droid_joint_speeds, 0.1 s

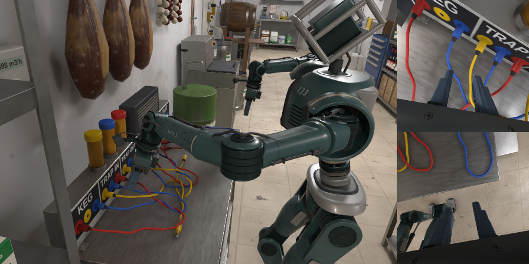R joints 75 102 -74 137 89 -82 36, 290 -376 140, 14 1 -99, 0 -100 -1, 32. L joints 91 46 -95 86 72 -74 61, 598 281 123, 36 11 -93, 29 -96 0, 32. Torso joints 439. Base. Camera 273 1003 647, 16 -90 -42, -98 -19 3

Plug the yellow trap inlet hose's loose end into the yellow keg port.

[0.00, 0.00, 0.00, 0.00, 0.00, 0.00, 0.00, 0.71, 0.01, 0.08, -0.02, 0.32, -0.18, -0.32, 0.88, 0.71, 0.000, 0.000, 0.000, 0.00]
